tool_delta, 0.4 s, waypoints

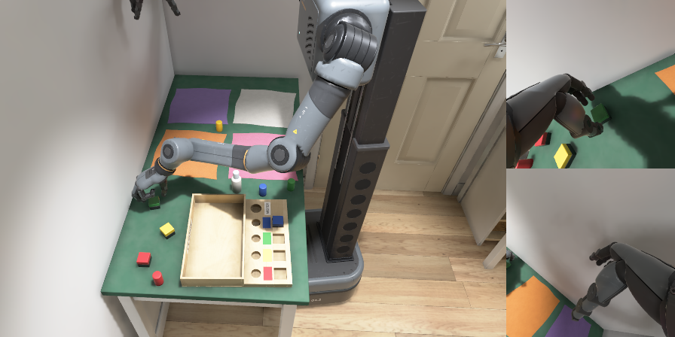R -288 524 1154, 0 100 0, -100 0 -10, 96, tips 17 -13 122, 29 106 123, 6 107 125, -18 107 121. L -328 992 836, 1 100 0, 98 -1 21, 49, tips 17 -14 124, 27 -80 125, 6 -80 125, -13 -40 66. Base. Camera 1051, 0 72 69, 100 0 0

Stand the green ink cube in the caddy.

R500500500 L499499533500500500500t500499500i500501500m500500500r500500500 B500500500
